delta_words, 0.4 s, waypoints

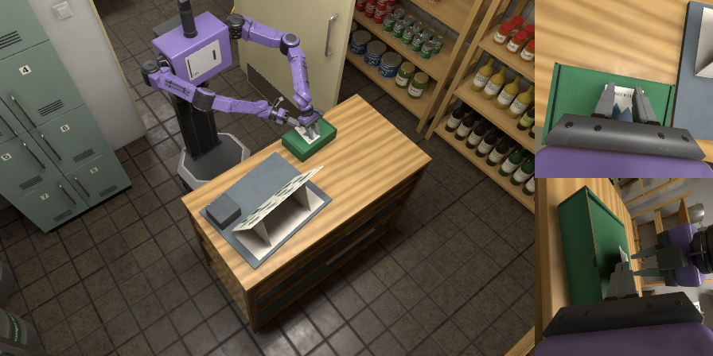R 130 1618 1330, 92 27 -30, 20 -95 -24, 0. L 202 1615 1263, 31 88 -35, -75 0 -66, 32. Base. Camera 2583, -2 85 53, 100 2 0

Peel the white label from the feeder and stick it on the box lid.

R right 0 close 1 L down 18 tipaway 0 B500500500
